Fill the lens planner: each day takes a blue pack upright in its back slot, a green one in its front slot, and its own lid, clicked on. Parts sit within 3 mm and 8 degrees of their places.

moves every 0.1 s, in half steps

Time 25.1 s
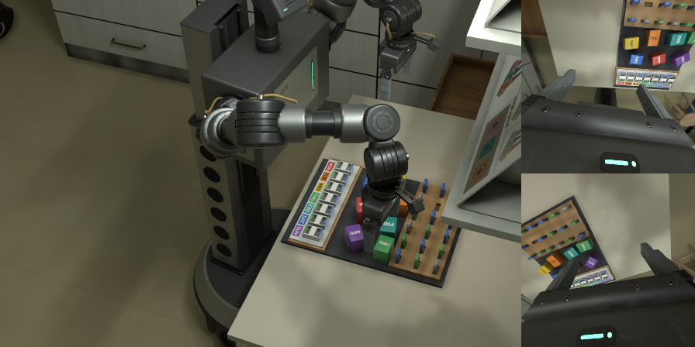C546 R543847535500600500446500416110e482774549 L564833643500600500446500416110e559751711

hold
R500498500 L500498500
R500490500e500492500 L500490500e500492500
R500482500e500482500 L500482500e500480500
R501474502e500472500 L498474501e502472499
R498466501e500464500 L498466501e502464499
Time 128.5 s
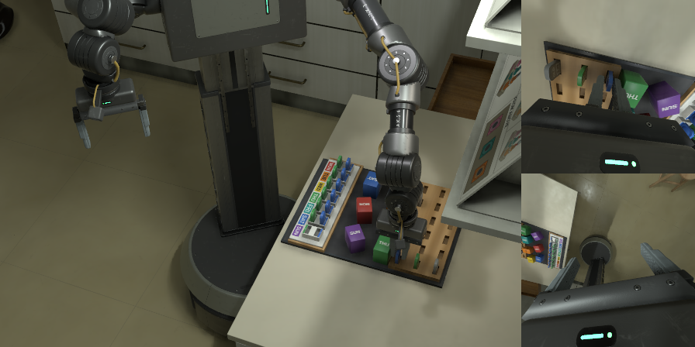C546 R409778547500600500402500479110e375705600 L558896556500600500408500539016e562794609

L500500500500500500500
hold
hold
hold
L500490500
L500474500
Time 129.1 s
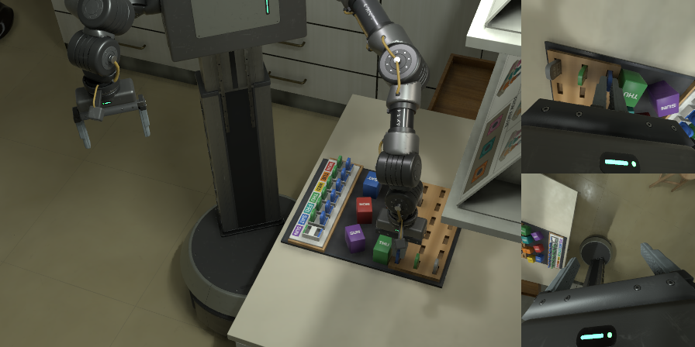C546 R409778547500600500402500479110e375706600 L558894556500600500408500540007e562794609

L498452501
L494432506
L484428509e532440505
L468444516e522456502
L448466525e513478502
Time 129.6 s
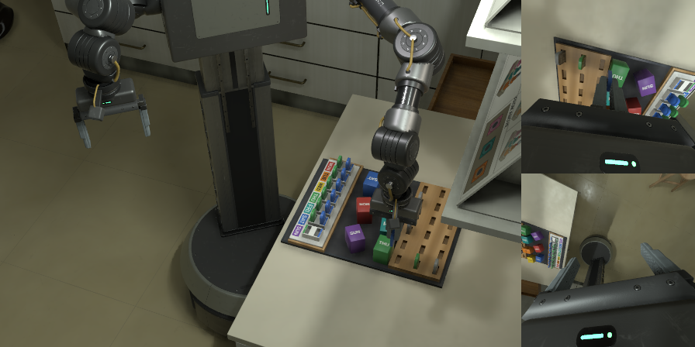C546 R409778547500600500402500479110e375706600 L553879559500600500408500539007e570782610

L431484532e502488499
L420496537
L415500537
L416500538
L418500537
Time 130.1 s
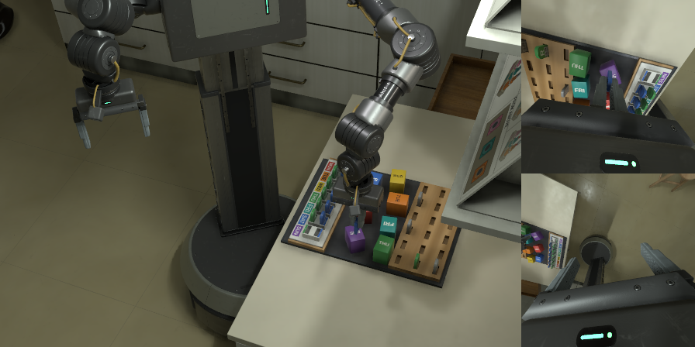C546 R409778547500600500402500479110e375706600 L531878568500600500408500539007e568781609

L418500537
L420500537
L425502534
L440508527e465508488
L456520520
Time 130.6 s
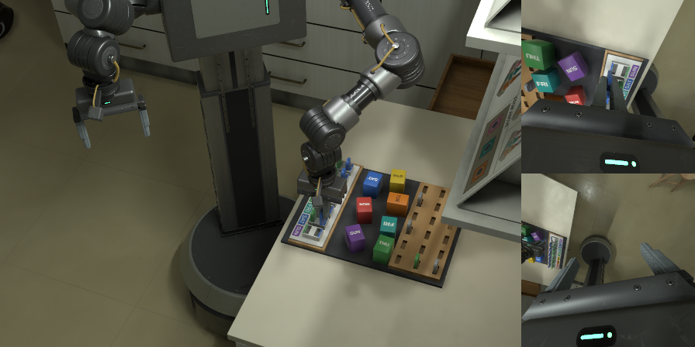C546 R408778547500600500402500479110e375706600 L512879577500600500408500540007e559784605

L475538512
L490544506
L497536502
L500520500
hold
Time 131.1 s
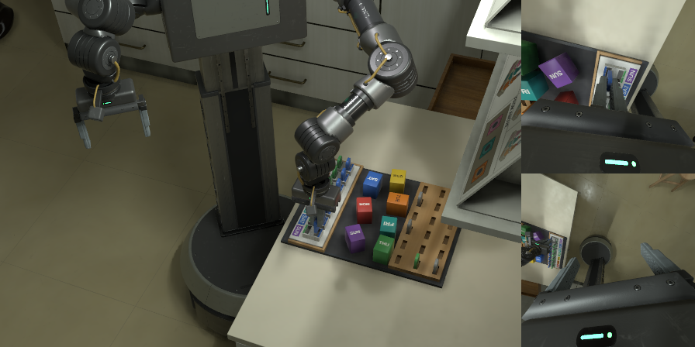C546 R409778547500600500402500479110e375706601 L509888578500600500408500539007e555790605

L500500500
hold
hold
L502506499
L500514500
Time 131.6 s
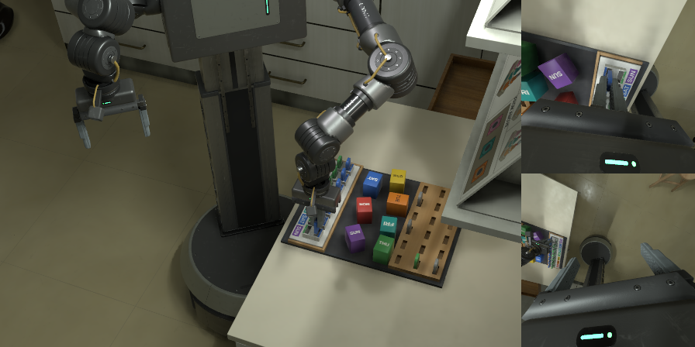C546 R409778547500600500402500479110e375706601 L509888578500600500408500539007e555791605

L501520502
L501522502
L498520501
L500516500
L500508500
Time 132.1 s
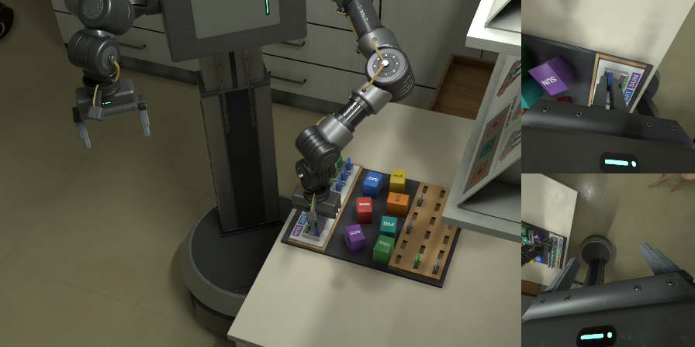C546 R409778547500600500402500479110e375706601 L509893578500600500408500539007e554794606

hold
hold
L500502500500500500510
L500502500500500500509
hold
hold
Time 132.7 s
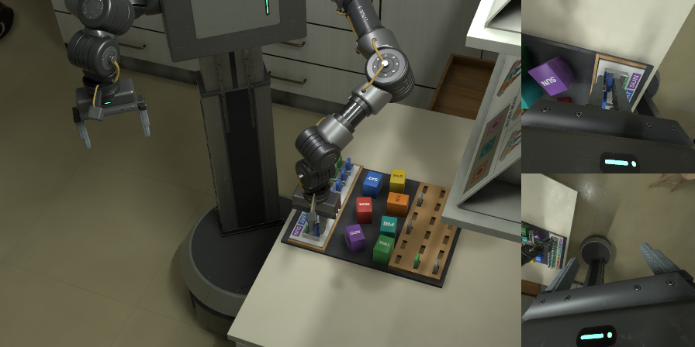C546 R409778547500600500402500479110e375706600 L509894578500600500408500539016e554795606

L499490503
L499474503
L503460498
L509452495e513462495
L520460491
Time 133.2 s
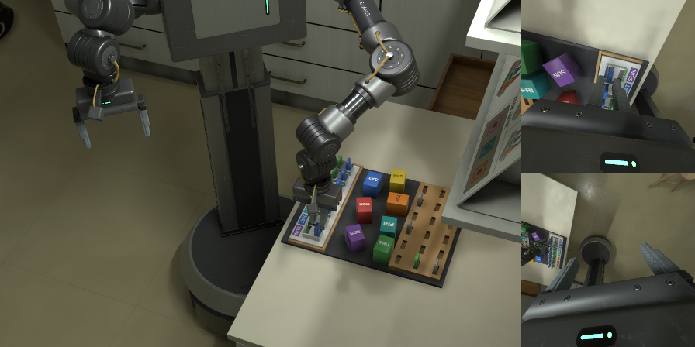C546 R409778547500600500402500479110e375706601 L511885577500600500408500539016e556789605

L540476482
L560492473
L579498464
L585500463
L588500461
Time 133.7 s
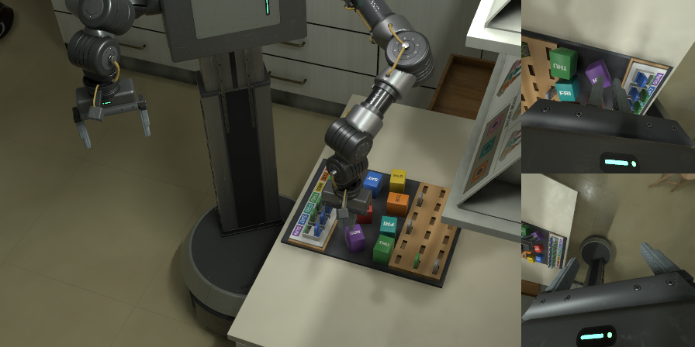C546 R409778547500600500402500479110e375706601 L529883569500600500408500539016e565785608

L587500462
L587498462e521488509
L586498461e512490505
L586500461e503496501
L587502462e495498498
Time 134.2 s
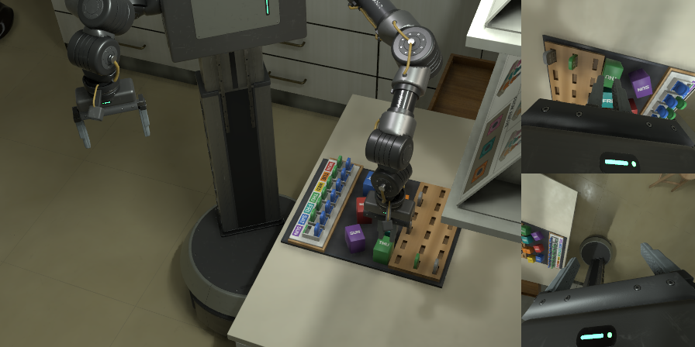C546 R409778547500600500402500479110e375706601 L553883559500600500408500539016e569784610

L583500464e488506495
L571506467e477516492
L555522476
L536536482
L518552492
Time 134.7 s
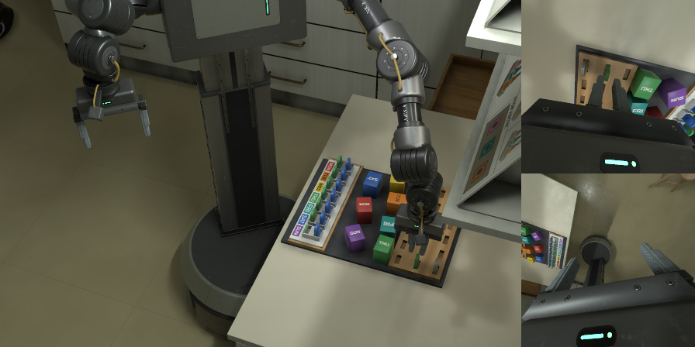C546 R409778547500600500402500479110e375706601 L569889552500600500408500539016e561790607

L506552499
L502538499
L499520498
hold
L500502500
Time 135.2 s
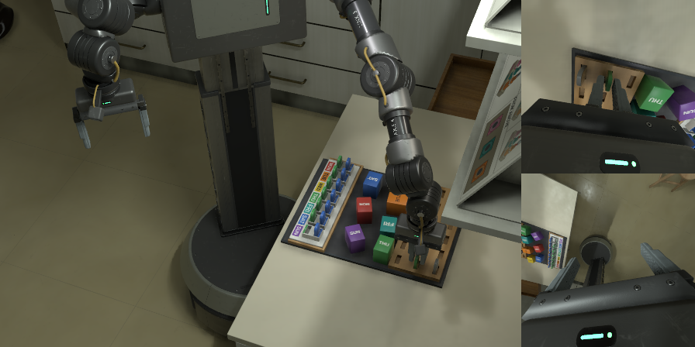C546 R409778547500600500402500479110e375706601 L569896552500600500408500539016e553799607

hold
hold
L500500500500500500484
hold
hold
hold
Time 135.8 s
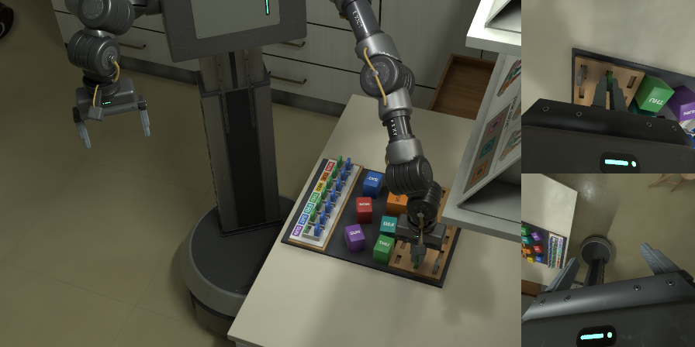C546 R409778547500600500402500479110e375706601 L569896552500600500408500539007e553799607

L500490500
L500474500
L501452502
L496430505
L483426510
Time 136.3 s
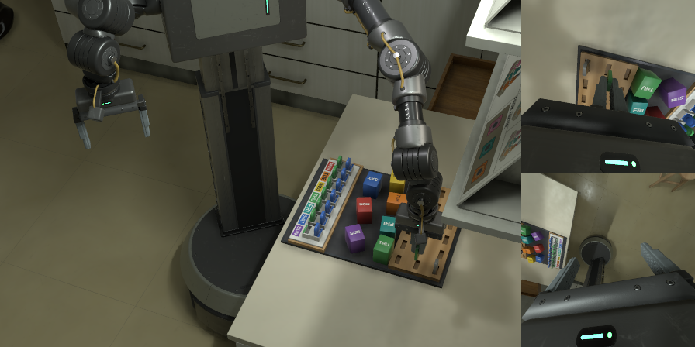C546 R409778547500600500402500479110e375706601 L568884552501600499408501539007e562790608

L462442519
L440464527
L420482534e521476509
L410494540
L405500543
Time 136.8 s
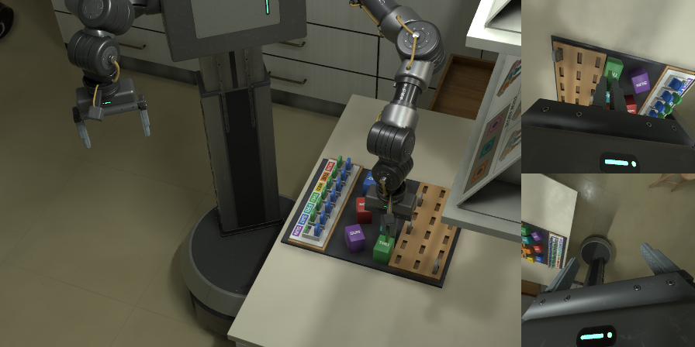C546 R409778547500600500402500479110e375706600 L549877560501600500408501539007e571781610

L406502544
L407500543
L406500542
L406500542
L406500542
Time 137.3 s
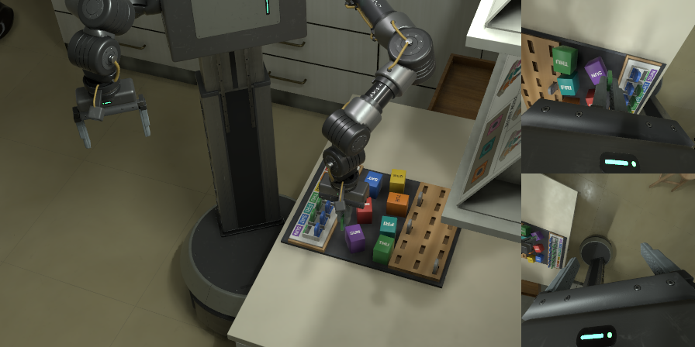C546 R409778547500600500402500479110e375706600 L523877572500600500408501539007e566784608

L409500542e455504482
L416502538e452498481
L430508531e453492483
L450522521e465504490
L473538513e476526498
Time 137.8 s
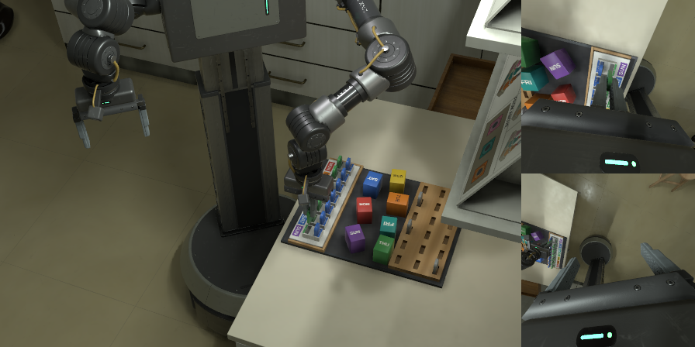C546 R408778547500600500402500479110e375706601 L504881580500600500408500539007e554784604

L488542507e485530502
L497534502
L500520500
L501508502
hold
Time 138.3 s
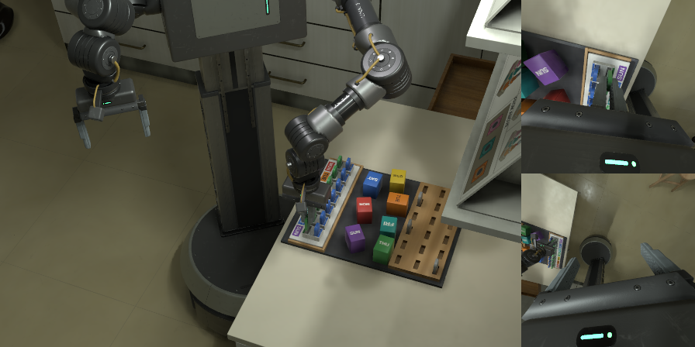C546 R409778547500600500402500479110e375706600 L504887580500600500408500539007e551790604

hold
L500500500
L500504500
L500510500
L500516500
L500520500
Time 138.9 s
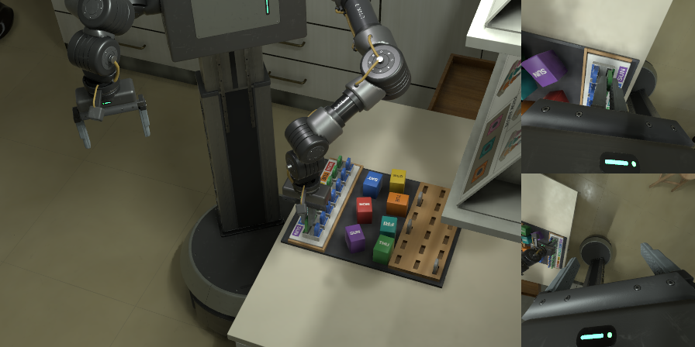C546 R409778547500600500402500479110e375706600 L504889580500600500408500539007e551791604

L498520501
L498518501
L500512500
hold
hold
L502500499500500500510
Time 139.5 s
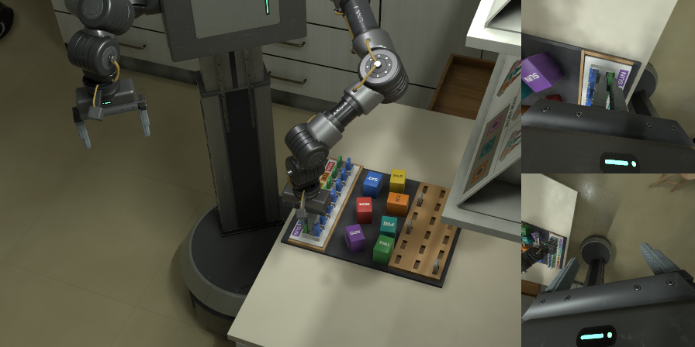C546 R409778547500600500402500479110e375706600 L503893580500600500408500539007e550794605

L502500499500500500509
hold
hold
L501498502
L499484503
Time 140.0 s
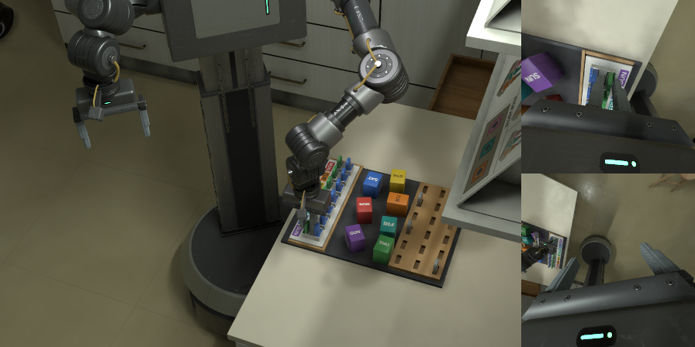C546 R409778547500600500402500479110e375706600 L504893580500600500408500539016e550794605

L500466500
L505456502500506500500
L513456506500514500500
L533470513500530500500e537466504
L554486522500548500540e553470512
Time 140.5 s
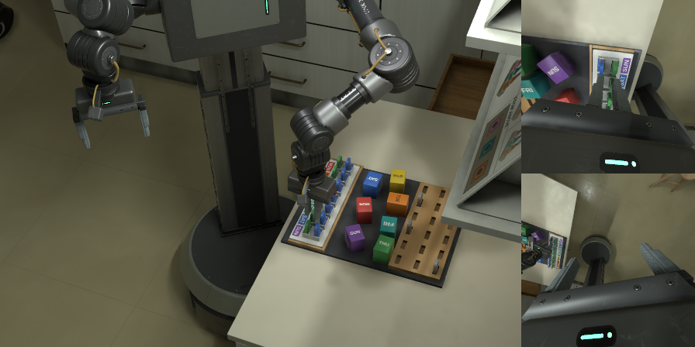C546 R408778547500600500402500479110e375706600 L509883582500600499416500554016e556786605

L573496527500566500540e564476519
L585500532502576499540e572472526
L589500535503580501540
L586502534501580502500
L580512531500574500500
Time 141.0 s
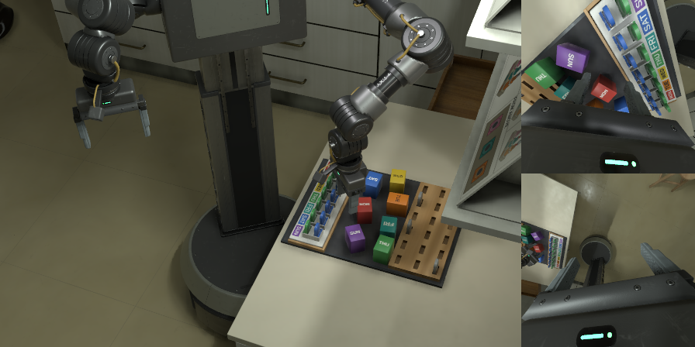C546 R409778547500600500402500479110e375706600 L531884591500600500472500596061e575780612

L568522526500564500500
L548526519500546500500
L529522511500528500500
L515512505500514500500
Le500498500
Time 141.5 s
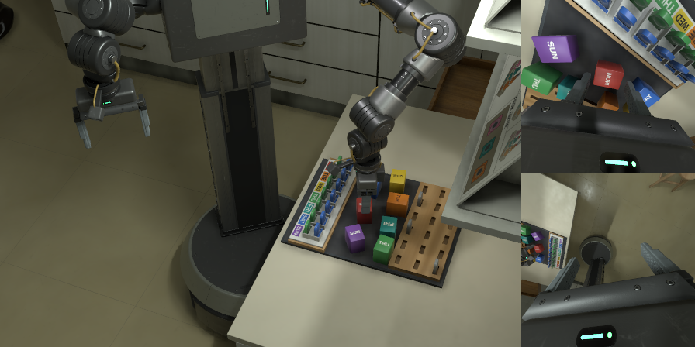C546 R409778547500600500402500479110e375706601 L541889595500600500503500600061e583781618

L500500500
hold
L500502500
L500510500
L498518501
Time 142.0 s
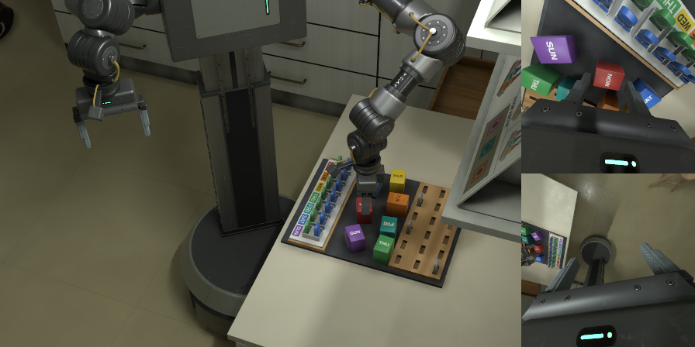C546 R409778547500600500402500479110e375706600 L541890595500600500503500600061e583781618

L498524501
L500526500
L499520498
L500514500
L500506500
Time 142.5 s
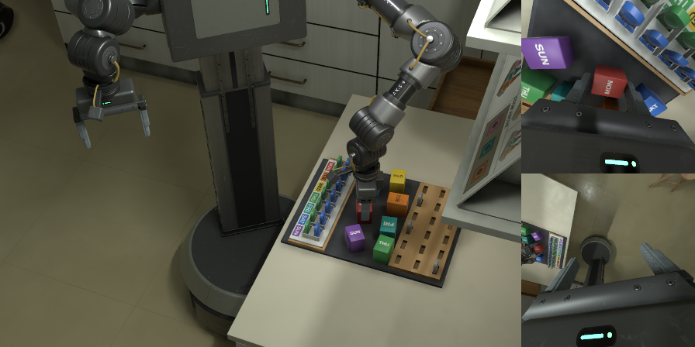C546 R409778547500600500402500479110e375706600 L541896595500600500503500600061e581786617

hold
L500500500500500500480
hold
hold
hold
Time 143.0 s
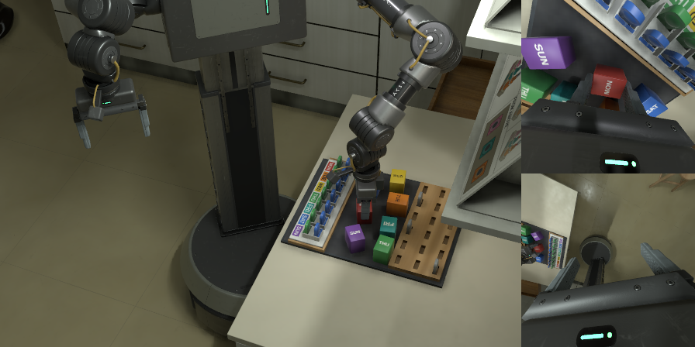C546 R409778547500600500402500479110e375706600 L541896595500600500503500600051e581786617

hold
hold
L500482500
L499462503
L497442511500492500500e509456500
L493432525500480500500
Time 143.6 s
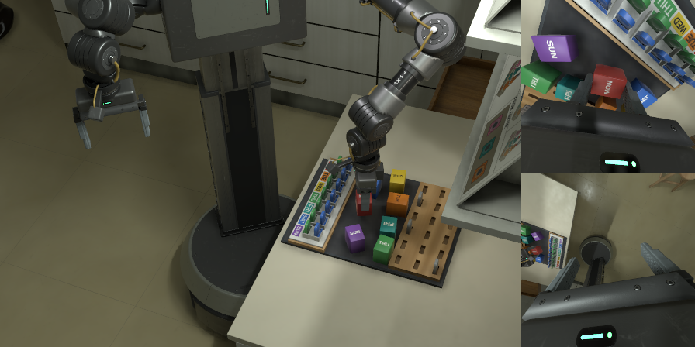C546 R409778547500600500402500479110e375706600 L540886596500600499498501600051e583780618

L488438548502460499500
L484458569502444499500
L482480582500432500500
L480494590500424500500e507516508
L479500592502422499500e499516498
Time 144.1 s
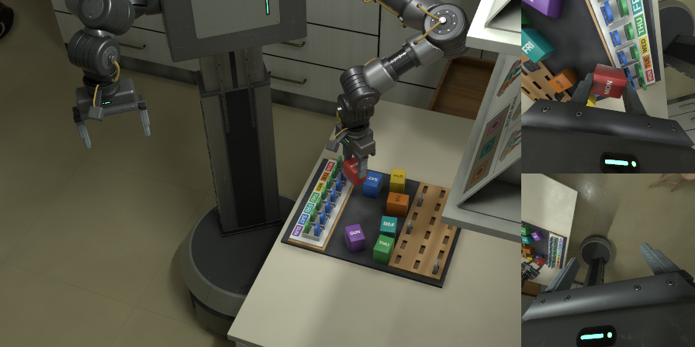C546 R409778547500600500402500479110e375706600 L535878616500600499443501582051e587777621

L480500590503424501500e491516496
L480500583500430500500
L482502570500442500500
L488504548500458500500
L493508529502474499500
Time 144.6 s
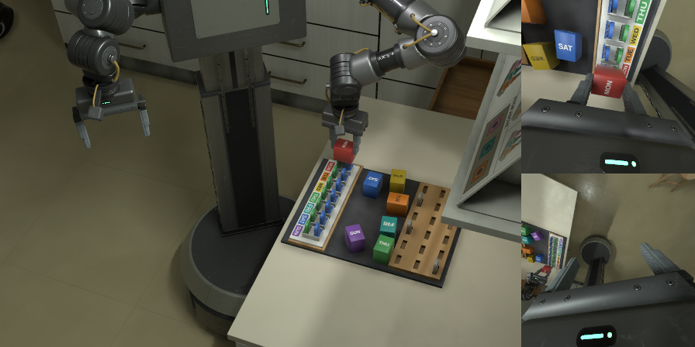C546 R408778547500600500402500479110e375706600 L531879635500600499409501542051e584783619

L496506514503488501500
hold
hold
hold
L501510497503500501500
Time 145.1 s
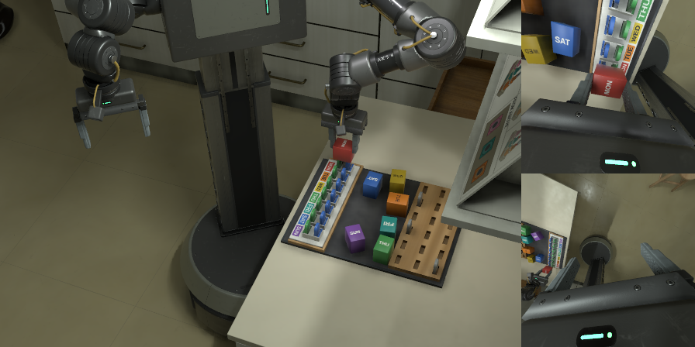C546 R409778547500600500402500479110e375706600 L531880636500600501408500540051e583784619

L503524494508500502500
L503536494511500503500
L502538496511500503500
L502528499
L500516500
